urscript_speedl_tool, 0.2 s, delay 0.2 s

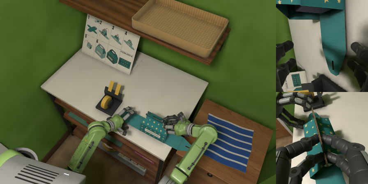R 137 1098 565, -68 54 50, 66 14 74, 0, tips 18 -9 143, 18 4 143, -18 13 143, -18 -1 142. L -61 1170 630, 58 58 58, -40 82 -41, 100, tips 18 58 147, 18 -58 147, -18 -58 147, -18 58 147. Base. Camera 1232, -1 82 57, 100 1 0

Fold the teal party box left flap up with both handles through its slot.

speedl(in_tool([-0.004, 0.001, -0.014, 0.02, 0.08, 0.01]), a=5) # right
rq_move(255) # right
set_thumb([0.000, 0.000, 0.000]) # right
set_index([0.000, 0.000, 0.000]) # right
set_middle([0.000, 0.000, 0.000]) # right
set_ring([0.000, 0.000, 0.000]) # right
speedl(in_tool([0.000, 0.000, 0.000, 0.00, 0.00, 0.00]), a=5) # left
rq_move(53) # left
set_thumb([0.000, 0.000, 0.000]) # left
set_index([0.000, 0.000, 0.000]) # left
set_middle([0.000, 0.000, 0.000]) # left
set_ring([0.000, 0.000, 0.000]) # left
set_base([0.000, 0.000, 0.00])
